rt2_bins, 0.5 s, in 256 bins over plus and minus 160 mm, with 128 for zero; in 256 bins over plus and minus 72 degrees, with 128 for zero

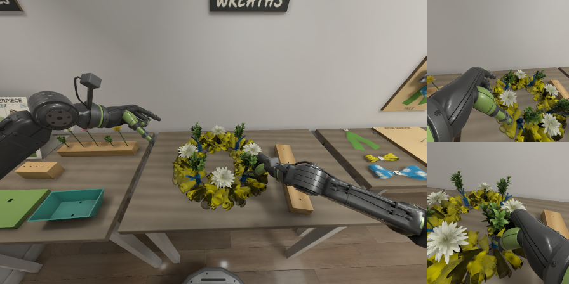R 450 -133 89, 14 56 -81, 99 -11 10, 0, tips 22 40 124, 19 55 124, 6 43 75, -10 40 66, -21 39 59. L 492 196 268, 6 -70 -71, -100 -9 0, 72, tips 15 12 123, 15 -105 124, 6 -43 75, -10 -40 66, -21 -39 59. Base. Camera 106 0 543, 75 0 -66, 0 -100 0

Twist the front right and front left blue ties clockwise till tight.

0 125 112 140 128 128 128 205 124 113 129 126 141 130 128 128 128 128 128 128 128 128 128 128 128 128 128 128 128 64 128 128 128 128 128 128 128 128 128 128 128 128 128 128 128 128 128 128
